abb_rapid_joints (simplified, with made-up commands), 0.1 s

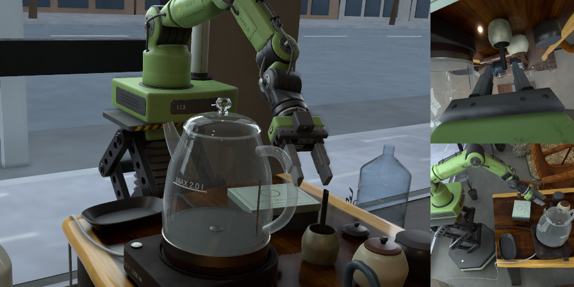R joints 1 65 7 79 22 -18 13, 680 -62 138, 78 -26 -57, 32 95 0, 43. Torso joints 230. Camera 1338 -710 440, -80 54 -27, 54 84 5
MoveAbsJ [1.5,65.1,7.4,78.5,21.5,-17.6,13.2], v10, fine, tool0;
g_MoveTo 43.0;
Set_torso [230.3];

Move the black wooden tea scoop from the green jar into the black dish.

MoveAbsJ [0.3,70.9,7.1,68.2,23.3,-12.9,13.4], v500, fine, tool0;
